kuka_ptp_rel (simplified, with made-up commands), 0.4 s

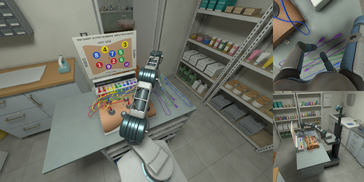R joints -23 63 52 47 1 82 39, 607 -270 971, 0 0 -100, 17 -98 0, 20, tips 0 -19 157, 124 0 138, 0 19 157, -124 0 138. Torso joints 594. Base. Camera 15 132 1568, 65 -27 -71, -38 -93 0

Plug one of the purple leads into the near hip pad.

PTP_REL {A1 -0.49, A2 -0.77, A3 5.63, A4 -0.14, A5 -0.56, A6 -5.94, A7 1.54}
GRIP(19.7)
